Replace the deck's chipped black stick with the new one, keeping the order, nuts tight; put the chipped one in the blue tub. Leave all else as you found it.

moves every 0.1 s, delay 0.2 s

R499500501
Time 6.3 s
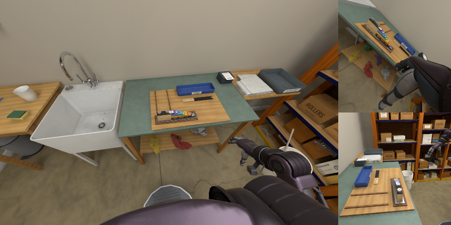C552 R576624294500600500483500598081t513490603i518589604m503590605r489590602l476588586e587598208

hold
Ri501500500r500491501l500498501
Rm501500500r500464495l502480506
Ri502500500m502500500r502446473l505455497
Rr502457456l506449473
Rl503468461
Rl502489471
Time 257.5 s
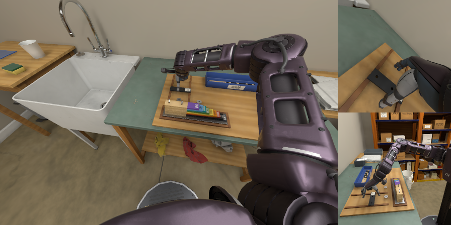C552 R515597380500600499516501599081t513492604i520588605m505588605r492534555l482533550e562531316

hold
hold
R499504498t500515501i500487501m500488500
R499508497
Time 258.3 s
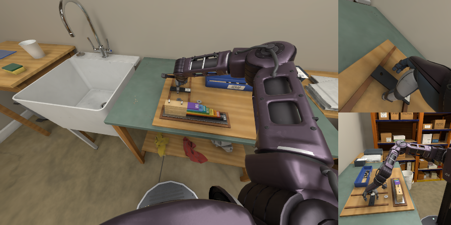C552 R515603380500600500517500599056t513506605i520574606m505575605r492534556l482533550e561535317

R499500499t500511500i500488500m500488500
Rt500509500i500488500m500488500
Rt500499500i500493500m500499500
Rt501506498i499500499m500499498r500500499l500500499
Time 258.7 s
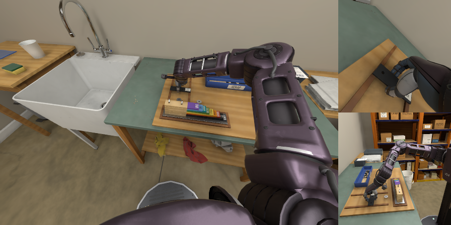C552 R515604380500600500517500599032t513518605i520562605m505562605r492534556l482533550e561535317

Rt501515497i499498499m500497498r500500498l500500498
Rt502519495i499496498m500494497r500500497
Rt501516496i499493499l501500498
R499498499t501516496i499491498m500491497r500500498l501500498
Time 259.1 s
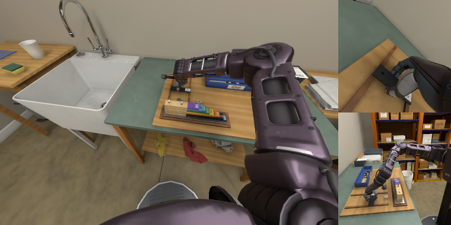C552 R515604380500600500517500599030t513518604i520561605m505561605r492534554l482533549e561535317

R499490499r500500498
R499480496r500500498l500500498
R498472485m499491498r500500498l500500498e508480493
R496466472
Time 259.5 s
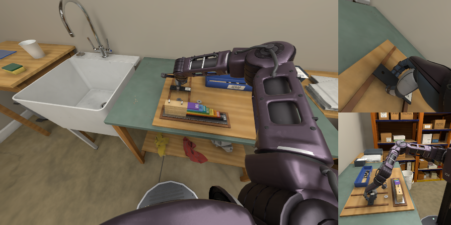C552 R515601380500600500517500599029t513519604i520561605m506561605r492533552l483533547e562534317

R495466462r500500498l500500498
R494468456
R493470455e511476486
R492471453r499501499l500501499e505470484
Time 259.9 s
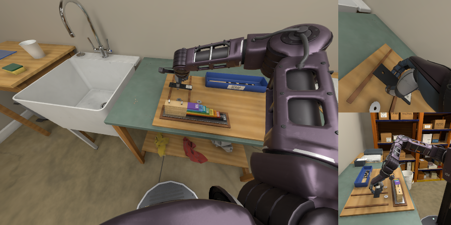C552 R514588368500600500517500599029t513519604i520561605m505561605r492533549l482533545e566525313

R493478451e501468483
R493486451e496467483
R494494458e494475487
R495499468r500501499l500501499e493482491
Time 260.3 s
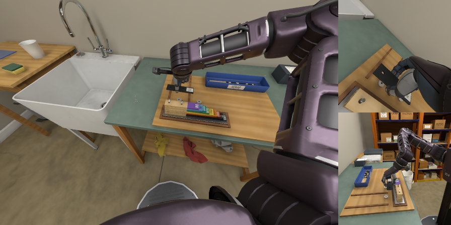C552 R511578348500600501517499599029t513519604i520561605m505561605r491534548l482534544e569513307

R497501482
hold
hold
hold
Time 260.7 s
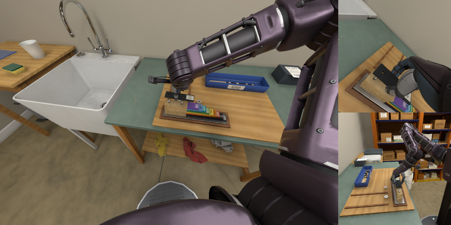C552 R510577337500600500517500599029t513519604i520561605m505561605r491535547l482535543e567505303

R498502499499499499500
R498505498499498498500
R498505498500498497500
R499504499500498498500
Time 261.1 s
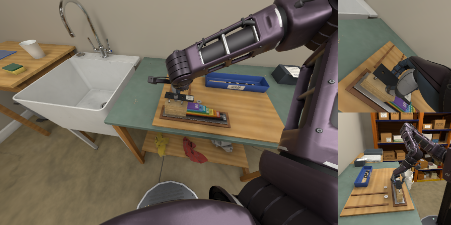C552 R509578337501600499516501599029t513519604i520561605m505561605r491535547l482535543e567505303

R499504499500499499500
R499504499
R499505499
R499507499
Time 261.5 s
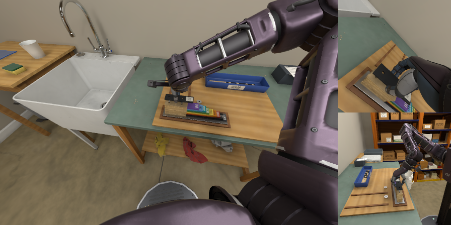C552 R509580337503600499514500599029t513519604i520561605m505561605r491535547l482535543e565506304

R499508499
R499507499t500516496r500501499
R500504499
hold
